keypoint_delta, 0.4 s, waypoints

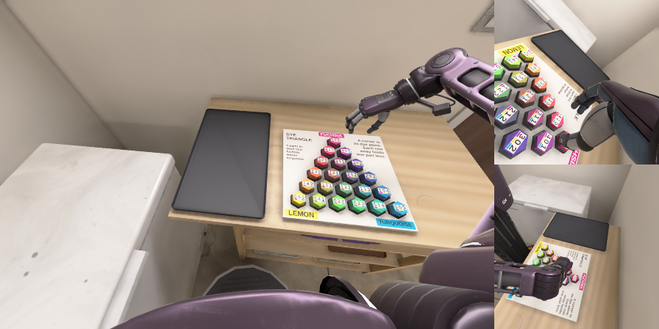R 331 386 396, 0 100 0, -99 0 12, 40, tips 13 13 104, 20 66 105, 5 66 105, -8 34 53, -18 33 49. Base. Camera 1387, 0 82 57, 100 0 0

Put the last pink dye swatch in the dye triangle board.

R522498491504500499495500500t500500500i500500500m500501500r500500502l500500501 B500500500
